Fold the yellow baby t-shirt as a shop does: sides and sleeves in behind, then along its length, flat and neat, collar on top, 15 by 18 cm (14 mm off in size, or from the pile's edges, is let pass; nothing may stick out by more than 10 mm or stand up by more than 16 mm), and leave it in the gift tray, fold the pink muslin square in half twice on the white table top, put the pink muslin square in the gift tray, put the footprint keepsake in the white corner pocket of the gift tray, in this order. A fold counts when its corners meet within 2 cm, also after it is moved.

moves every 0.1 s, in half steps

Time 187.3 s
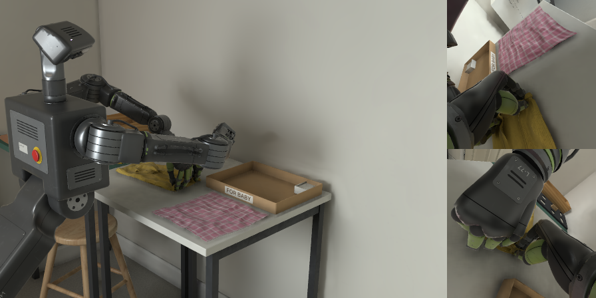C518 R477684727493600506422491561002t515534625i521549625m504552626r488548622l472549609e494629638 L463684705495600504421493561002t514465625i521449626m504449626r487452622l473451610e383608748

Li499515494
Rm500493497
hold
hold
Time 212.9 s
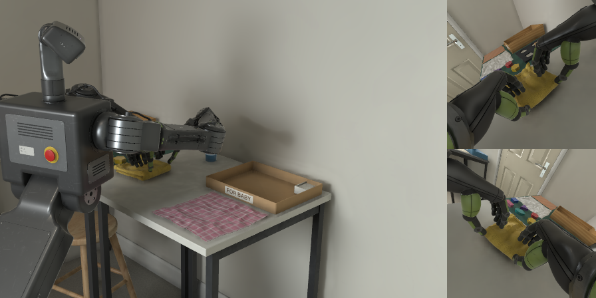C518 R449674748472595485409479535033t515523624i521571625m504571625r487571622l473573609e491630676 L434674729508595531556521420033t515477624i521429625m504429625r487429622l472427609e380613727

R498514497 L497514499
R499516498 L499518498e500520500
R499518498e497506502 L499518498e497528499
R498518497e494504501 L496518498e497526499
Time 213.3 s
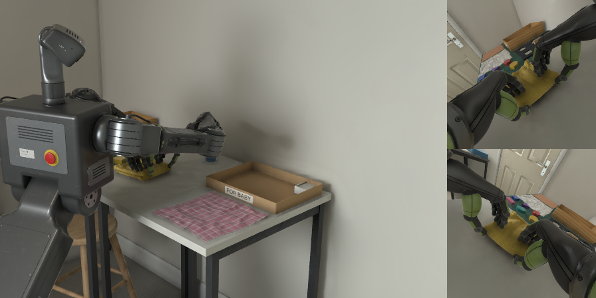C518 R449679747472595484409479535033t515523624i521571625m504571625r487571622l473573609e491633676 L434679729508595530556521420033t515477624i521429625m504429625r487429622l472427609e380617727

R499514498e494504501 L497518499e499518498
R500524496 L497522499e499524498
R499514498 L499516498
R499510498 L497510499
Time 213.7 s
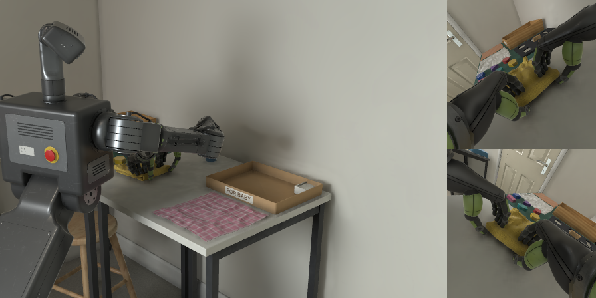C518 R449682747472595485409479535033t515523624i521571625m504571625r487571622l473573609e490634676 L434682729508595530556521420033t515477624i521429625m504429625r487429622l472427609e380621727

R499506498 L497508499
hold
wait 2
Lm500501500r501500499
R496498500t500505500i500495500m500495500r500494500l500495500 Lt500495500i500504500m500505500r500506500l500505500
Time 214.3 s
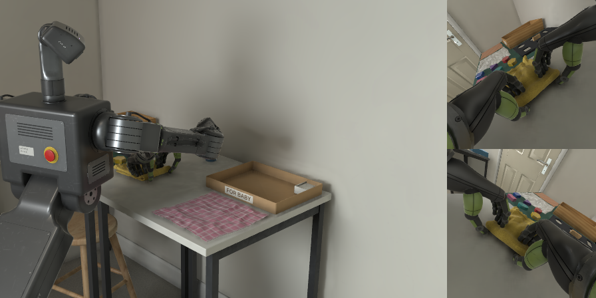C518 R449683747472595485409479535033t515523624i521571625m504571625r487572622l473573609e490635676 L434683729508595531556521420033t515477624i521429625m504429625r487429622l472427609e380622727

R494498501 L494502501r500505500
R492498503i500495500m500495500r500494500l500495500 L491502505i500504500m500505500r500505500l500505500
R495498503t500503500i500495500m500495500r500494500l500495500 L492500503t500496500i500504500m500505500r500506500l500505500
R495498503t500503500i500495500m500495500r500494500l500495500 L492500503t500496500i500504500m500505500l500505500
